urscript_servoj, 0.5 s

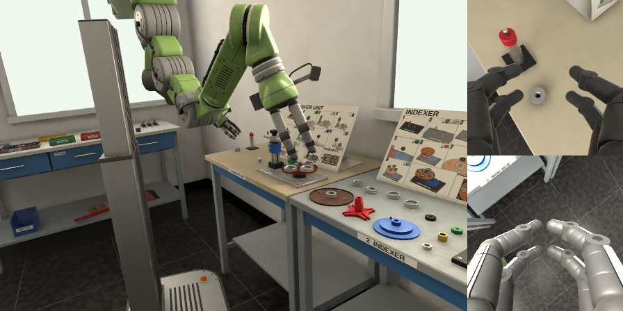R joints 70 26 17 87 135 145 169, 316 -696 299, 29 -22 -93, -36 -93 10, 4, tips 18 -10 147, 18 10 147, -18 10 147, -18 -10 147. L joints 58 -15 64 32 71 -92 30, 453 475 107, 64 -26 -73, -36 -93 1, 56, tips 18 36 146, 18 -36 147, -18 -36 146, -18 36 146. Torso joints 831. Base. Camera 63 -1243 455, 20 94 -26, 97 -23 -8
servoj([1.2213, 0.4509, 0.3004, 1.5125, 2.3496, 2.5291, 2.9519]) # right
rq_move(247) # right
set_thumb([0.018, -0.010, 0.147]) # right
set_index([0.018, 0.010, 0.147]) # right
set_middle([-0.018, 0.010, 0.147]) # right
set_ring([-0.018, -0.010, 0.147]) # right
servoj([1.0160, -0.2652, 1.1216, 0.5651, 1.2450, -1.6055, 0.5180]) # left
rq_move(143) # left
set_thumb([0.018, 0.036, 0.146]) # left
set_index([0.018, -0.036, 0.147]) # left
set_middle([-0.018, -0.036, 0.146]) # left
set_ring([-0.018, 0.036, 0.146]) # left
set_torso([0.831])
set_base([0.000, 0.000, 0.0000])

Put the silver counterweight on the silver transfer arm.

set_thumb([0.018, -0.010, 0.146]) # right
set_index([0.018, 0.010, 0.146]) # right
set_middle([-0.018, 0.010, 0.146]) # right
servoj([1.0353, -0.2709, 1.0540, 0.5794, 1.2219, -1.4588, 0.4666]) # left
set_ring([-0.018, 0.036, 0.147]) # left
set_base([0.000, 0.000, -0.0002])
